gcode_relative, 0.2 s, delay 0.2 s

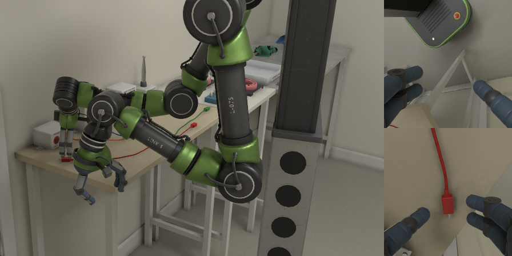R 600 -140 45, 7 2 -100, -29 96 0, 42, tips 0 -30 145, 12 29 146, -12 29 146. L 332 212 126, -15 -30 -94, 69 65 -32, 59, tips 0 39 145, 12 -37 147, -12 -37 147. Base. Camera -80 1243 769, 18 -91 -39, -98 -21 5

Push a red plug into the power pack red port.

T1 G91 G1 X-0.7 Y-0.5 Z-11.7 A0.0 B0.0 C0.0 S33.6
T1 M100 (thumb) 0.0 5.0 0.1
T1 M100 (index) 0.0 -5.1 0.1
T1 M100 (middle) 0.0 -5.0 -0.5
T2 G91 G1 X0.0 Y0.0 Z0.0 A0.0 B0.0 C0.0 S59.3
